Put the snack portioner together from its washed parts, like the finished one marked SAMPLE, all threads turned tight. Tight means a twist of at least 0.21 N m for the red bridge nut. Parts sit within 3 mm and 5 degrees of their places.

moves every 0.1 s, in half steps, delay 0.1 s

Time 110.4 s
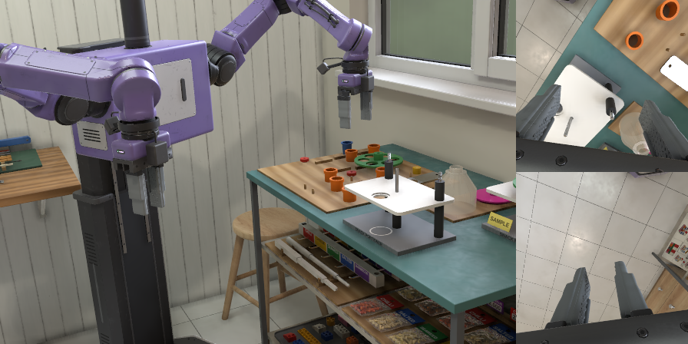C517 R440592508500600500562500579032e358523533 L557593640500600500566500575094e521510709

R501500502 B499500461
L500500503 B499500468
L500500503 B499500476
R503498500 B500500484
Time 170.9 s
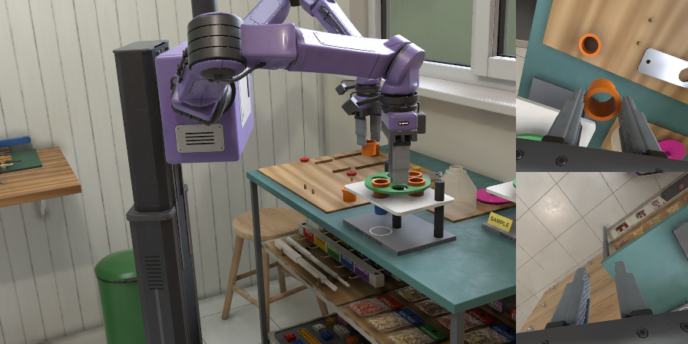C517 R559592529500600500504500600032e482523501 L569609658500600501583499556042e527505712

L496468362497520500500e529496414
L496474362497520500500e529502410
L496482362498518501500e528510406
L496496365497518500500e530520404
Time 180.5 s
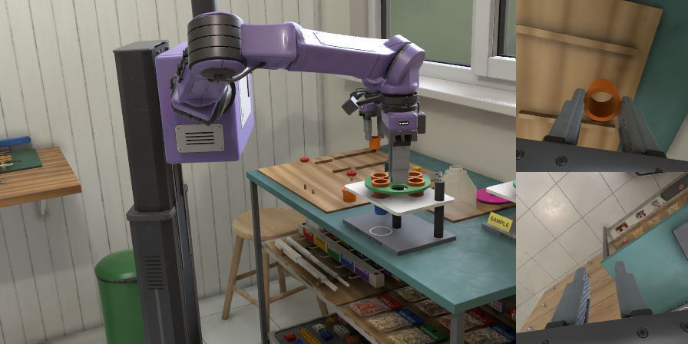C517 R559592529500600500504500600032e482523501 L592635769501600500591499541041e520543747

L487458369
L485462367
L487462366e488456494
L484462366e496456488
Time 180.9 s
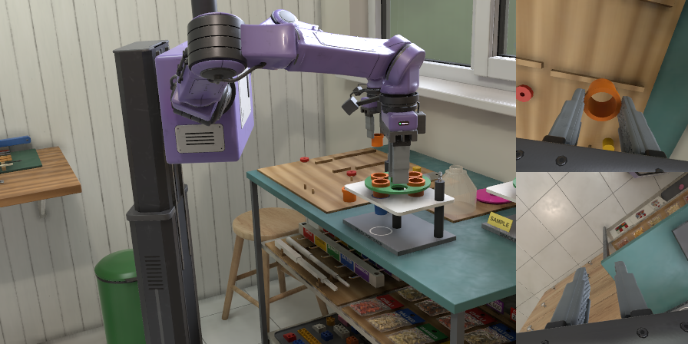C517 R559592529500600500504500600032e482523501 L590629747501600501591499540041e516535748

L485462367e504458482
L485462367e511456475
L487462366e517456468
L487462366e522454462
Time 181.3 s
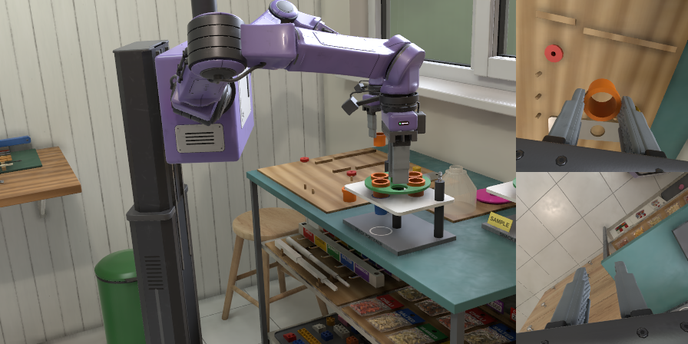C517 R559592529500600500504500600032e482523501 L588622725500600501591499540041e517527744

L485462367e524452455
L485462367e528454450
L485462367e529456444
L488462368e531460441
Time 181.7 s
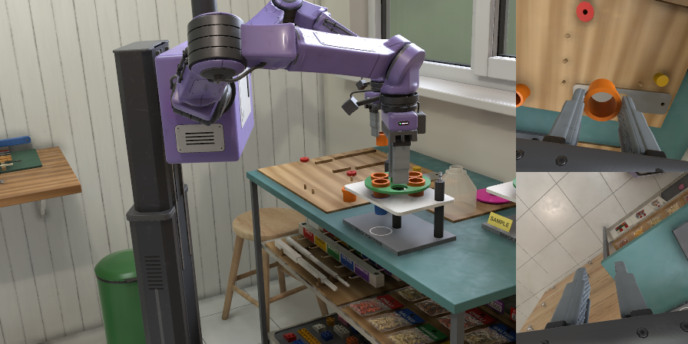C517 R559592529500600500504500600032e482523501 L586615700500600501591500541041e521519736

L487462369e530460436
L487462369e530462432
L487462369e527464428
L485462367e527468424
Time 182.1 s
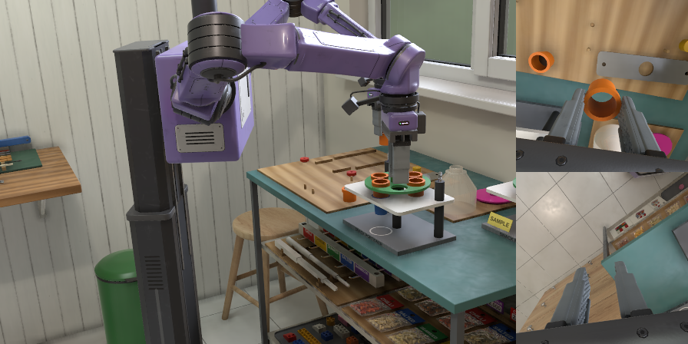C517 R559592529500600500504500600032e482523501 L584609680500600501591500540041e526512724

L485462367e524472421
L487462369e522476418
L488466368e522480415
L487472366e522486410
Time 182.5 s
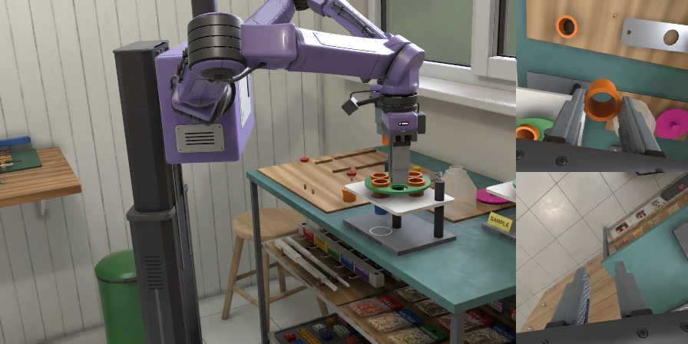C517 R559592529500600500504500600032e482523501 L582603658500600501591500541041e530508710

L486482365e522492408
L486496365e522502405
L487524376
L490550391
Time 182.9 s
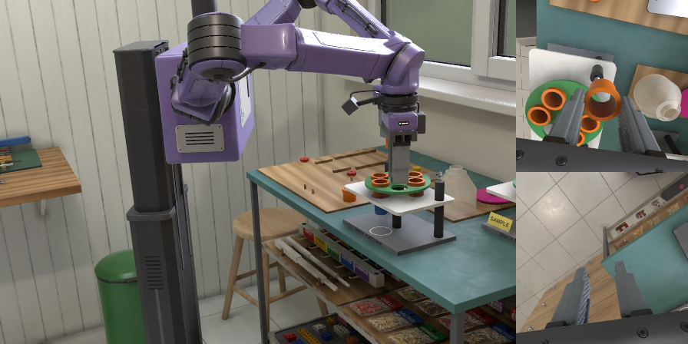C517 R559592529500600500504500600032e482523501 L580602635500600501591500540041e535507694

L492566424
L496564456
L498544484
L500522497
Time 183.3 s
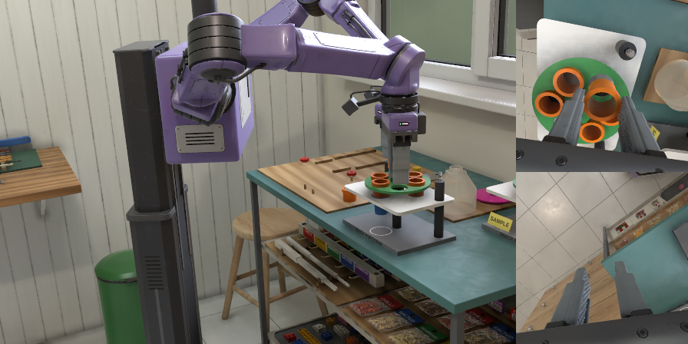C517 R560592529500600500504500600032e481523501 L579612625500600500591500540041e539512684

hold
hold
hold
L501502502497500500500
L501504502491500501500
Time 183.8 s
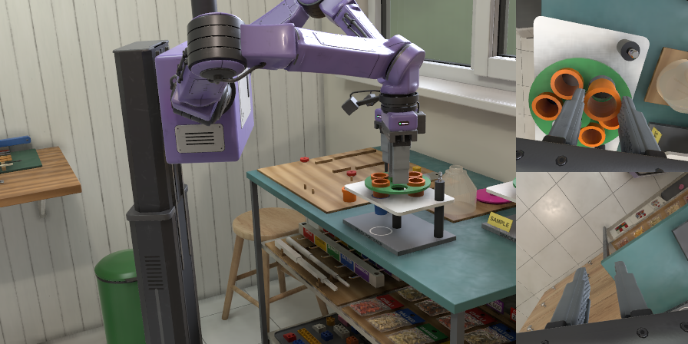C517 R559592529500600500504500600032e481523501 L579613625500600500591500540041e539513684

L500506503486500501500
L500508503482500503500
L498510504487500502500
L501512504491500501500
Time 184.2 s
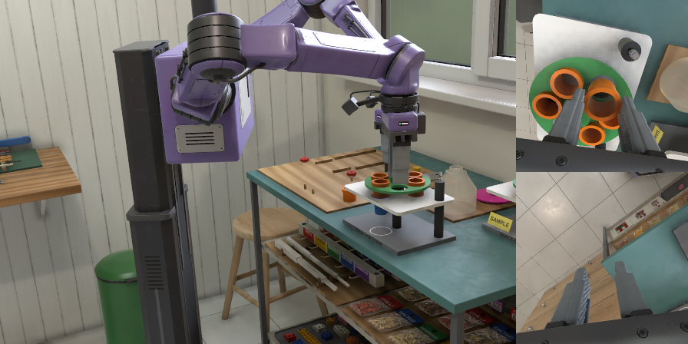C517 R559592529500600500504500600032e481523501 L579614625499600492591504540041e540514689

L499512506
L500512503502500499500
L498512501509500499500
L498512497513500498500
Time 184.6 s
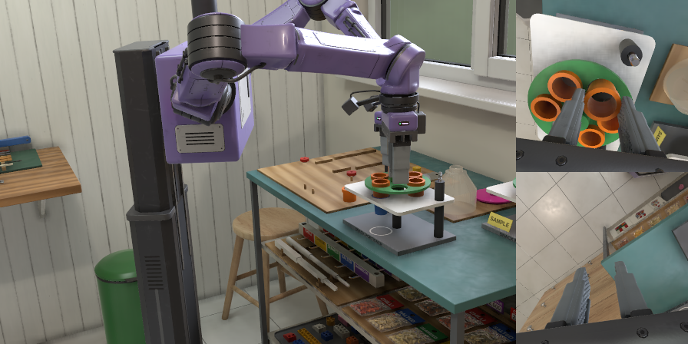C517 R559592529500600500504500600032e481523501 L579616626499600491591505540041e540515689

L498512497516500498500
L498512497513500498500
L499512498509500499500
L499512498
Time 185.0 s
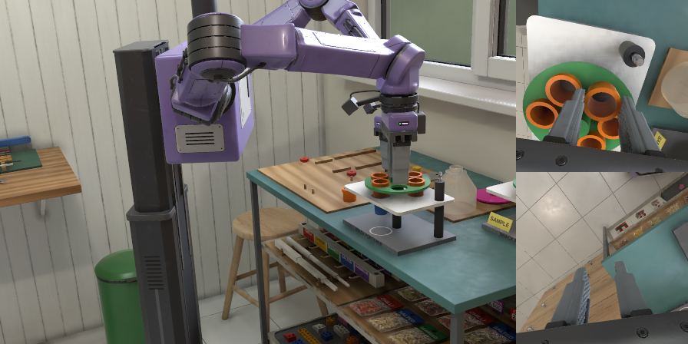C517 R559592529500600500504500600032e481523501 L579618625500600499591500540041e540515683

L500514500503500500511e506510498
L500512500
hold
L500502500
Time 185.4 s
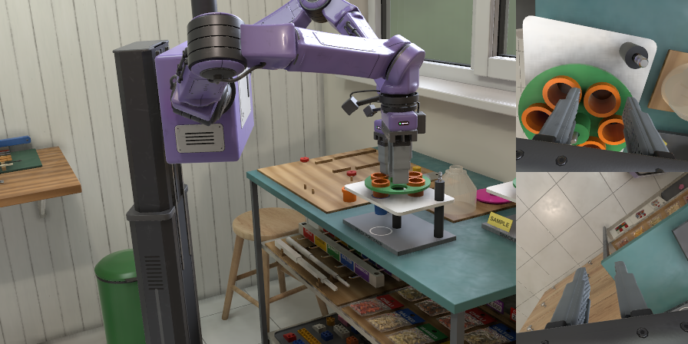C517 R559592529500600500504500600032e482523501 L578620625500600500592500540052e541516682

hold
hold
L500474503
L496450508500500500505
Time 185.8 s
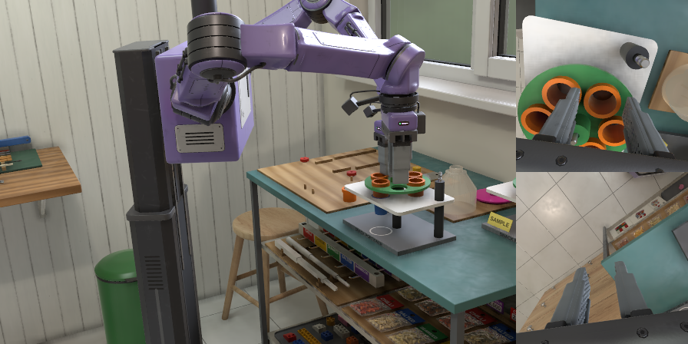C517 R559592529500600500504500600032e482523501 L578620625500600500592500540052e541516682

L481432538
L463438571
L449464604
L443498615e459464597
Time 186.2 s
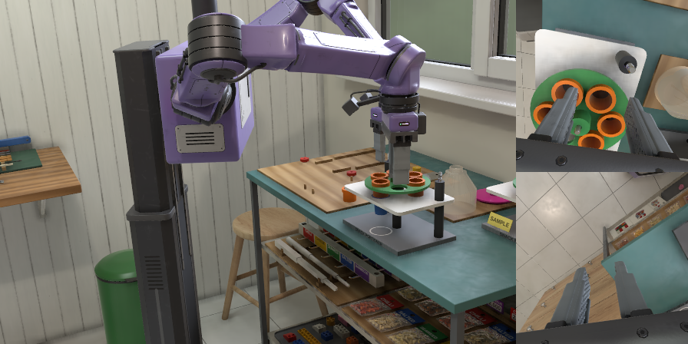C517 R559592529500600500504500600032e482523501 L575610632500600500592500540057e535507692

L445540611e475488582
L449574601
L454596593
L454604587
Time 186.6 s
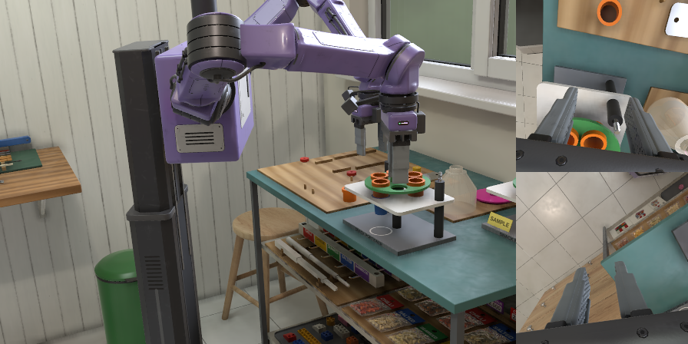C517 R559592529500600500504500600032e481523501 L566617651500600500591500540057e532507704

L454604587500500500500
L455600584e519528513
L463584571
L470566554
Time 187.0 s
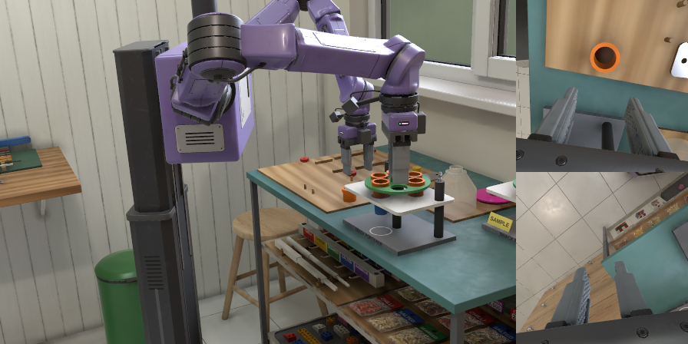C517 R559592529500600500504500600032e481523501 L558636667500600500591500540057e535511706

L482540533
hold
hold
hold
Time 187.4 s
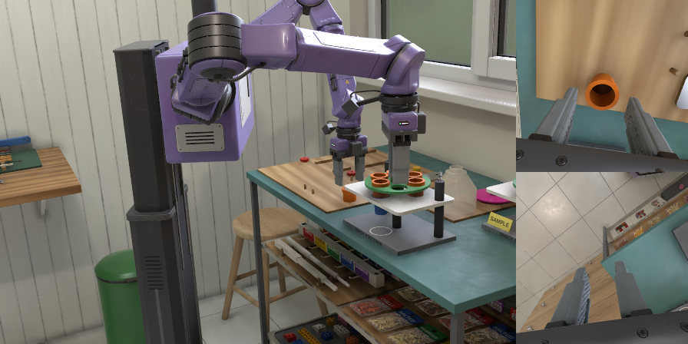C517 R559592529500600500504500600032e482523501 L556641671500600500591500540057e536512706

hold
L502510499
L502522499
L500530500
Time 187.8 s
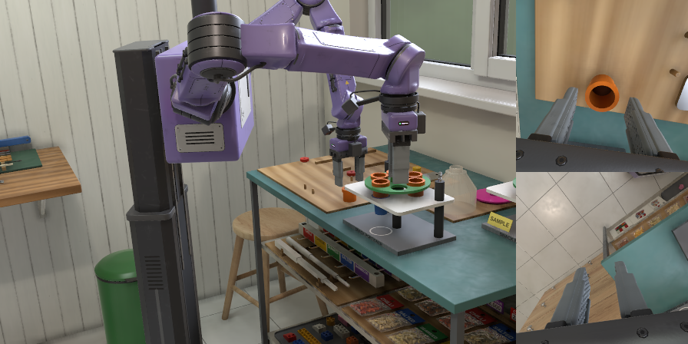C517 R559592529500600500504500600032e482523501 L556643671500600500591500540057e537513705

L498530501
L500520500
hold
hold
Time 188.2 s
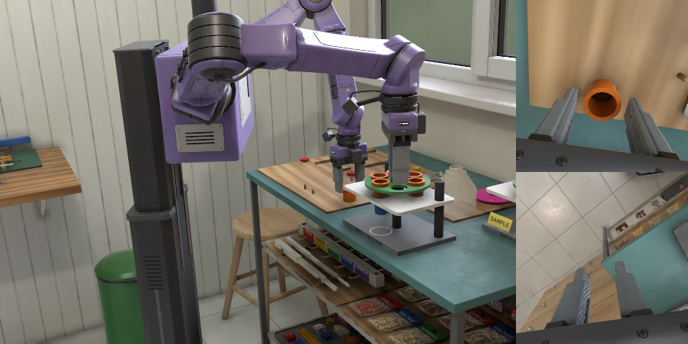C517 R559592529500600500504500600032e482523501 L556647671500600500591500540057e539515702

L500500500500500500460
L500500500500500500460
L500500500500500500460
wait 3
L502474496
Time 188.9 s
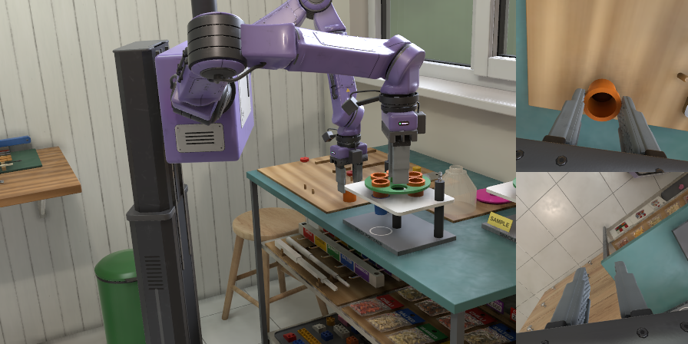C517 R559592529500600500504500600032e482523501 L556647671500600500591500540041e539515702

L505446486500502500500
L511418460500510500500e465466530
L516406434500520500500e469470522
L522402415500526500500
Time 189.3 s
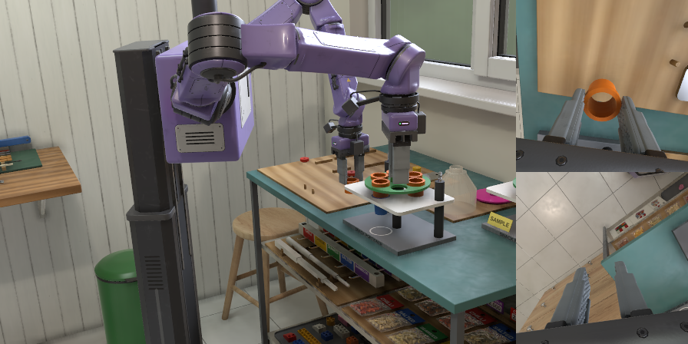C517 R559592529500600500504500600032e482523501 L558633664501600500594499534041e534510706

L527402404500528500500
L529404397498530501500
L531406393498532501500
L531414389500532500500
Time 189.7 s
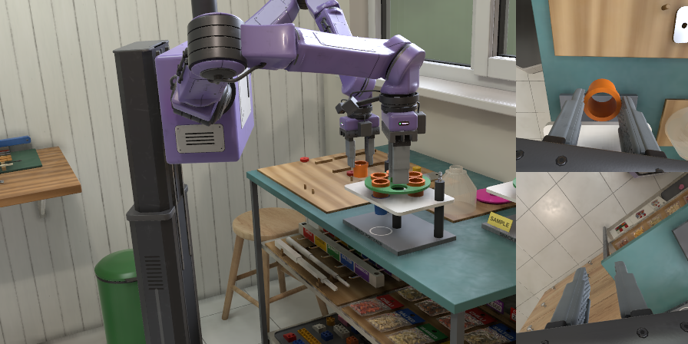C517 R559592529500600500504500600032e481523501 L563617646500600500599500517041e532507703

L532422383500534500500e516504447
L533432378500534500500e521514438
L535440374498536501500
L537456370498538501500
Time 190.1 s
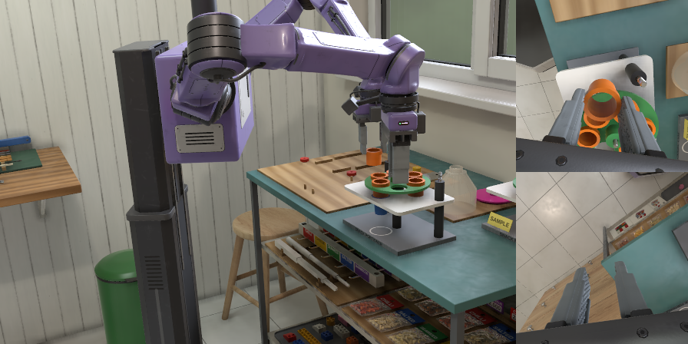C517 R559592529500600500504500600032e481523501 L568607629500600501600500499041e536509693

L537474367500538500500
L535500371499538498500
L532526383499534498500
L523548419499524498500
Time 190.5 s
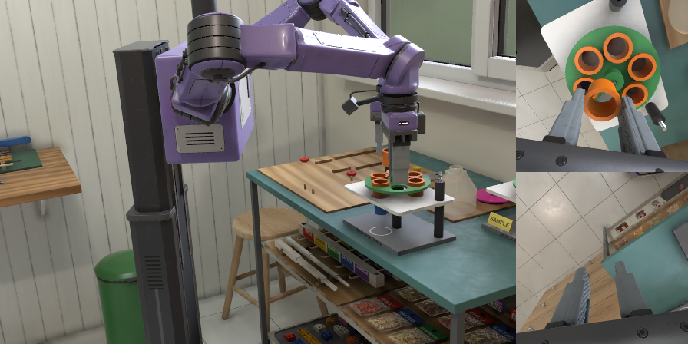C517 R559592529500600500504500600032e481523501 L574605607499600501597501478041e540517676

L513558456e520552459
L507546485e514534485
Le508516497
L501510502
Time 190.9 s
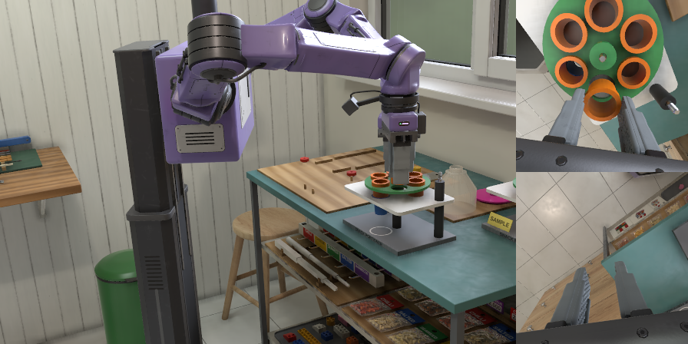C517 R560592529500600500504500600032e481523501 L576612601500600501596500472041e543524670

hold
hold
hold
L501500502503500500500
L500502500509500499500
